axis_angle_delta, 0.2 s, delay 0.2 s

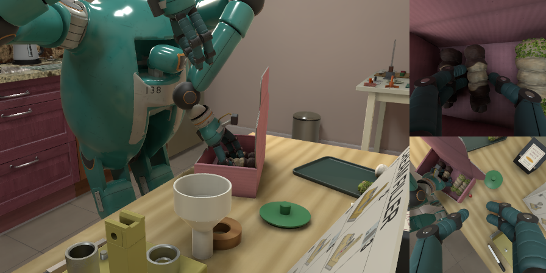R 457 -182 336, 15 37 -92, 93 -38 0, 28, tips 0 -23 145, 12 22 146, -12 22 146. L 367 60 31, 32 48 -81, 48 -83 -30, 34, tips 0 26 146, 12 -26 147, -12 -24 146. Base. Camera 959 -701 403, -65 70 -30, 73 68 0

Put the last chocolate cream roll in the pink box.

right position: 0.0 0.0 0.0; thumb: 0.0 -0.1 0.0; index: 0.0 0.0 0.0; middle: 0.0 0.0 0.0
left position: 0.1 0.1 0.1; gripper: 4.1; thumb: 0.0 0.4 0.0; index: 0.0 -0.3 0.0; middle: 0.0 -0.3 0.0
base: 0.0 0.0 0.0
